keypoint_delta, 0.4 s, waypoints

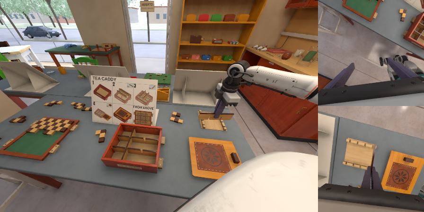R 318 419 421, 0 100 0, -3 0 -100, 4. L -480 223 -9, 0 100 0, 88 0 48, 128. Base. Head -29 40. Camera 540, 0 64 77, 100 0 0

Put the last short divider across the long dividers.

R367491455491500493510500506 L500500500 B500500500
